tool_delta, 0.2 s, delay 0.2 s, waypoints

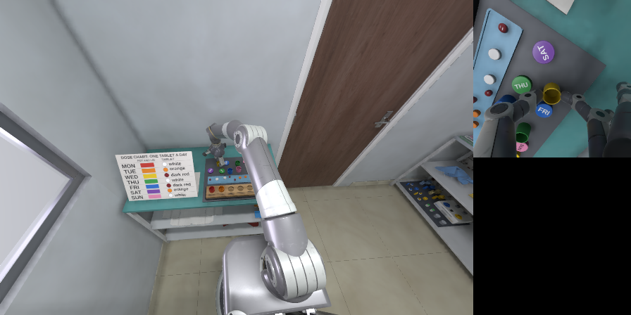R -127 874 713, 0 100 0, -52 0 85, 31, tips 0 -29 175, 30 118 162, 0 26 177, -30 113 167. Base. Camera 920, 0 76 65, 100 0 0

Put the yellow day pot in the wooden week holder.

R501491477500500499486t500504499i500487509m500493498r500496503 B500500500
